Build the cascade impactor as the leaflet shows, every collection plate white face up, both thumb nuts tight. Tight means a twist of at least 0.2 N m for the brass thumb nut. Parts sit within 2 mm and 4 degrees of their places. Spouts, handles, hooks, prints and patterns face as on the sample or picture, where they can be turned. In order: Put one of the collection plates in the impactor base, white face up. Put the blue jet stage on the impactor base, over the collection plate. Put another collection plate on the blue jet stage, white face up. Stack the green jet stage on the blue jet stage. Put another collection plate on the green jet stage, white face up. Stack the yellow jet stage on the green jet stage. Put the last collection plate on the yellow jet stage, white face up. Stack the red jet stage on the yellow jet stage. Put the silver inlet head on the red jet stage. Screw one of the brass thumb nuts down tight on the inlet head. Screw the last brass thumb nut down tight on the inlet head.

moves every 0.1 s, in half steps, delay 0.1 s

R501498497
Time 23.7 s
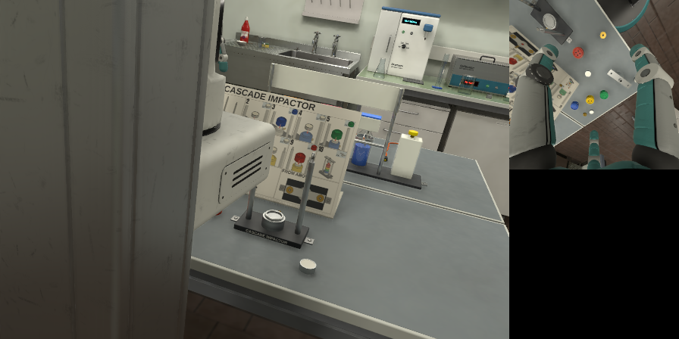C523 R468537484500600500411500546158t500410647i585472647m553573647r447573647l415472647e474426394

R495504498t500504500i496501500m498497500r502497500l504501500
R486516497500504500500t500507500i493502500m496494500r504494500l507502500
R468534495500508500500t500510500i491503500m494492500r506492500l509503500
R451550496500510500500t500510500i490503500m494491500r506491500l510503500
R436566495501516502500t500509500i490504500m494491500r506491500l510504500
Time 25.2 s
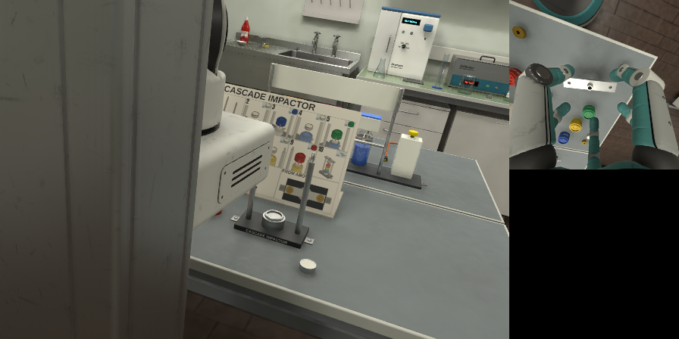C523 R416592483501600500448501586085t500443647i546485647m528539647r472539647l454485647e446450425

R421582495501522502500t500510500i496501500l503501500
R429572496501518502500t500501499i497501499m498497499r502498499l503501499
R443560497501514502500t500509498i484505496m491487496r509487496l516505496
R458542497501510502500t500502500i499500500m500499500r500499500l501500500
R473528498501506502500t500505500
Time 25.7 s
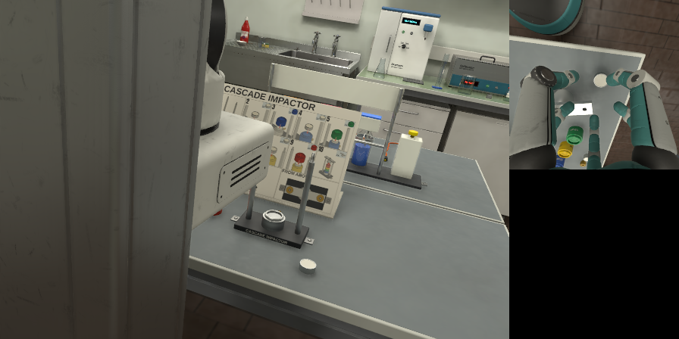C523 R399610482500600500462501593065t500454646i536488645m522531645r478531645l464488645e433466431

R486514497
hold
hold
hold
hold
hold
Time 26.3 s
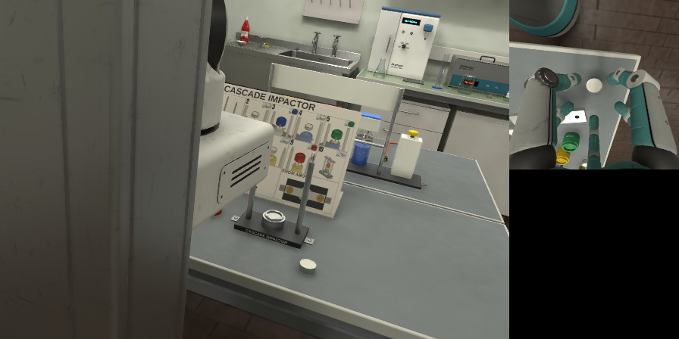C523 R397612482500600500463500593073t500455646i542486647m526536647r474536647l458486647e432468432

R503496497
hold
hold
R501502497i499500500m499499500r501499500l501500500
R499518498t500503501i496502500m497497500r503497500l504501500
R500538500t500507501i493503500m495494500r505494500l507502500
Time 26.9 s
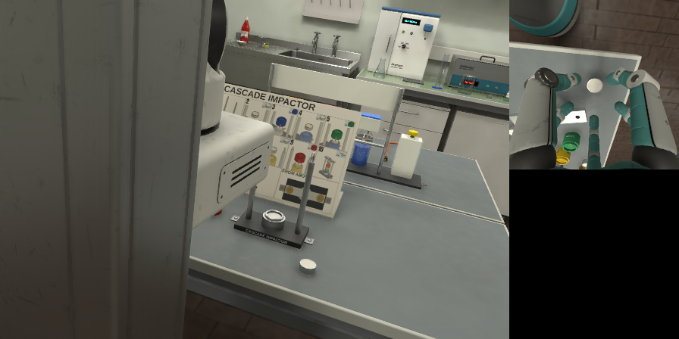C523 R397614482500600500463500593071t500456646i541486647m526535647r474535647l458486647e431469432

R500550500t500510500i490503500m494492500r506492500l510503500
R500550500t500511500i489503500m493490500r507491500l511504500
R501538497t500511500i488504500m493490500r507490500l512504500
R501522497t500511500i488504500m493490500r507490500l512504500
R501508497t500506500i494502500m497495500r503495500l506502500
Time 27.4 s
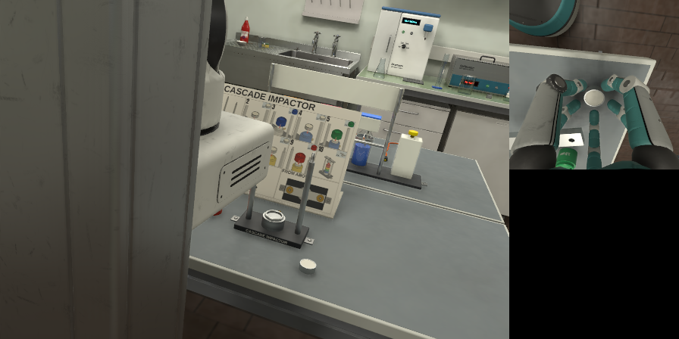C523 R397625482500600500463500593041t500471647i527491647m517523647r483523647l473491647e429477435

Rt500506499i495502499m497495499r503495499l506502499
Ri495502498m497496498r503496498l505502498
Rt500507497i490503496m494492496r506492496l509503496
Rt500509495i486505493m491488493r509488493l514505493
Rt500510495i485505492m490487492r509487492l515505492
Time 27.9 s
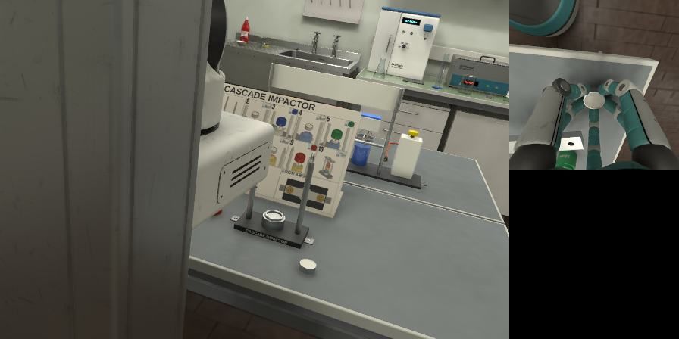C523 R396625482500600500463500593030t500477646i522493646m514518646r486519646l478493646e429478435

hold
Rr509488493
Rm491488493
hold
R501494497
R501482497
R503466497
R514448492500504500500
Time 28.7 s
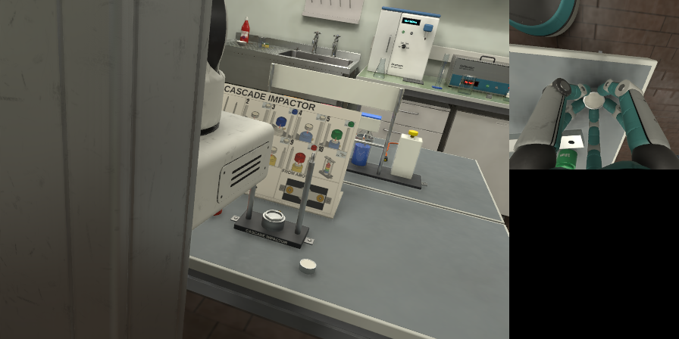C523 R397623482500600500463500593029t500477646i521493646m514518646r486518646l478493646e430475434

R530438484500508500500
R559444470500510500500
R586458457500512500500
R608472451499516498500
R618480449499518498500
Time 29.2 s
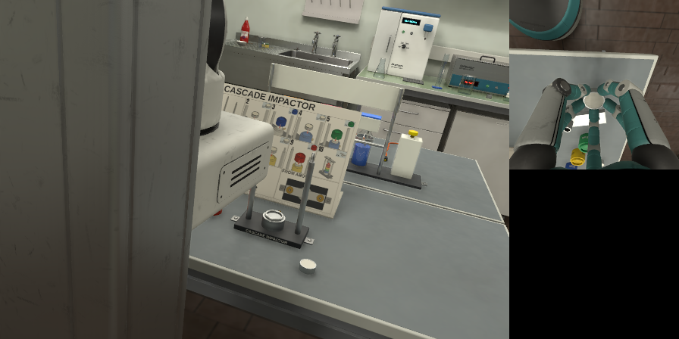C523 R411610475499600500471500596029t500477646i521493646m514518646r486518646l478493646e440458430

R620486450500520500500
R622488454500522500500
R624492455499522498500
R625494457499522498500
R623496458499524498500
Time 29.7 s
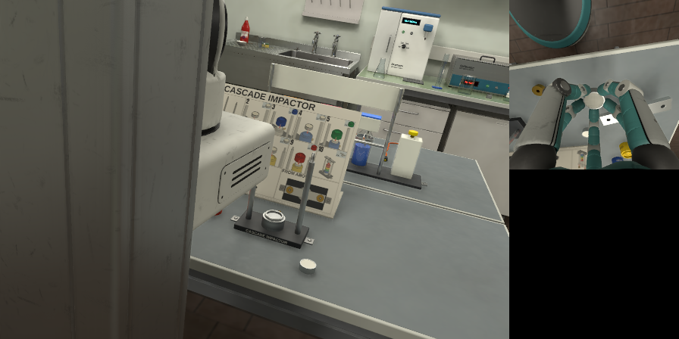C523 R444608463500600500491500600029t500477646i521493646m514518646r486518646l478493646e458449429

R623496458500524500500
R624496460500524500500
R626496461499522498500
R625498463501522497500
R625498463501522497500
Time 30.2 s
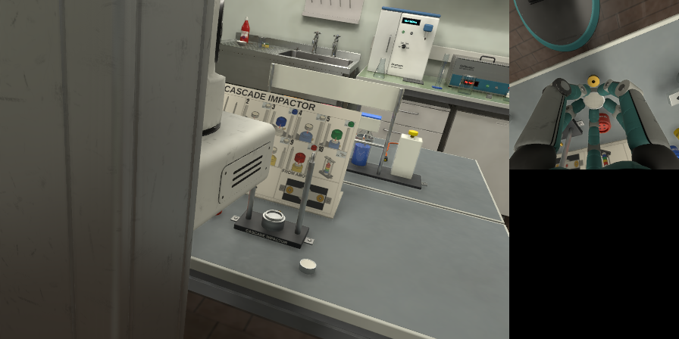C523 R477607453499600500512500599029t500477646i521493646m514518646r486518646l478493646e480445428

R627498467499520498500
R626498472499518498500
R620500478500518500500
R608500490500514500500
R585498514499510498500
